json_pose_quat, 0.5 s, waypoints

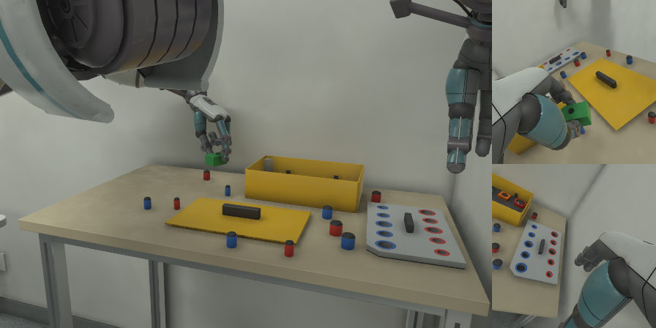R 444 -464 236, 0 0 -100, 100 0 0, 119, tips 21 -14 152, 30 130 154, 6 130 155. L 622 156 108, -18 -12 -98, -6 99 -11, 2, tips 25 -61 148, 30 -113 155, 9 -55 92. Base. Camera -178 -529 351, 79 56 -25, 58 -81 2
{"right": {"position": [0.444, -0.464, 0.236], "rotation": [0.000, 0.708, 0.707, -0.001], "gripper": 0.119, "thumb": [0.021, -0.014, 0.152], "index": [0.030, 0.130, 0.154], "middle": [0.006, 0.130, 0.155]}, "left": {"position": [0.622, 0.156, 0.108], "rotation": [0.093, 0.027, -0.994, 0.058], "gripper": 0.002, "thumb": [0.025, -0.061, 0.148], "index": [0.030, -0.113, 0.155], "middle": [0.009, -0.055, 0.092]}, "base": [0.000, 0.000, 0.000]}

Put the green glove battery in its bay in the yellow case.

{"right": {"position": [0.444, -0.464, 0.237], "rotation": [0.000, 0.707, 0.707, 0.000]}, "left": {"position": [0.696, -0.029, 0.138], "rotation": [0.084, 0.156, -0.979, 0.100], "gripper": 0.000, "thumb": [0.026, -0.069, 0.145], "index": [0.030, -0.107, 0.155], "middle": [0.009, -0.055, 0.093]}}
